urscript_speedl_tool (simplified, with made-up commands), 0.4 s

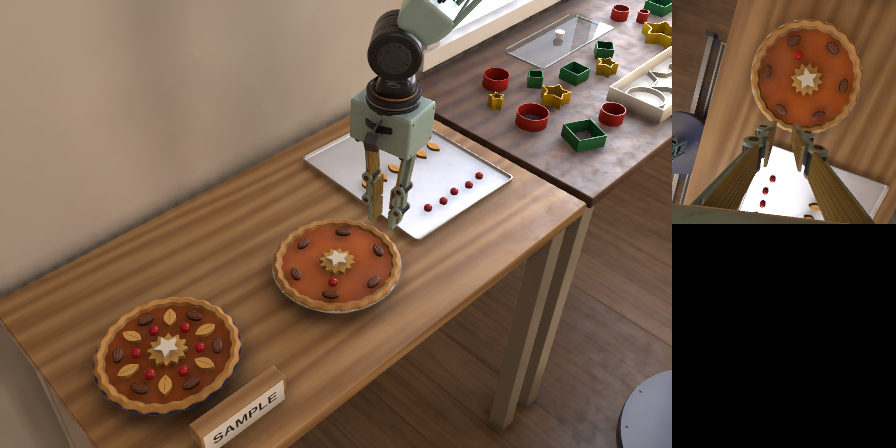R 86 892 1021, -2 100 0, -81 -1 59, 30. Camera 998, 0 67 74, 100 1 0

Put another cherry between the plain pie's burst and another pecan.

speedl(in_tool([-0.228, -0.006, 0.019, 0.01, 0.00, 0.72]), a=5)
rq_move(212)
